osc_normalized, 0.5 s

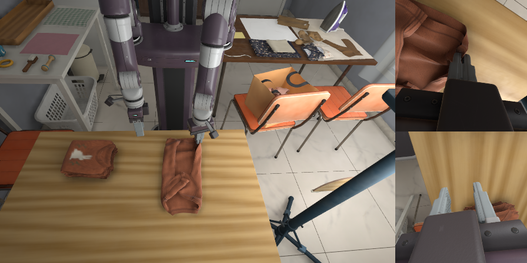R 369 -136 882, 16 3 -99, 98 12 16, 40. L 388 103 831, 1 0 -100, -28 96 0, 3. Base. Camera 900 8 1528, -62 11 -78, 7 99 8

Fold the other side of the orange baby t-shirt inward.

[0.011, -0.062, 0.017, 0.000, 0.018, -0.037, 0.16, 0.001, -0.141, 0.004, 0.183, 0.012, -0.055, 0.97, 0.000, 0.000, 0.000]
